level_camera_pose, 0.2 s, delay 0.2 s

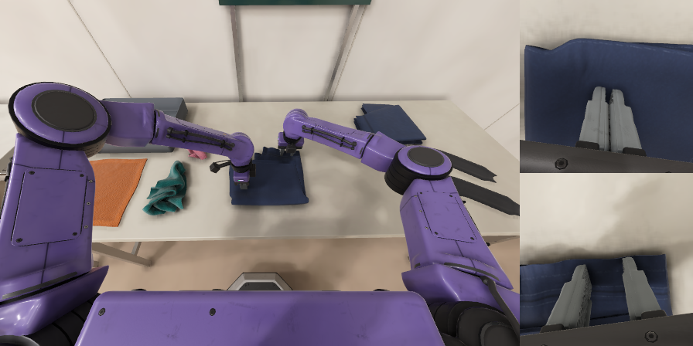R 118 577 526, -1 97 26, 100 1 0, 35. L -60 578 356, -1 100 0, 0 0 100, 6. Base. Head 0 54. Camera 1419, 0 81 58, 100 0 0
R530644381499597526600501500035 L485645339499600500500500600006 B500500500 E500500

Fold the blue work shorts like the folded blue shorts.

R527645382499597526600501500055 L485645339499600500500500600008 E500499
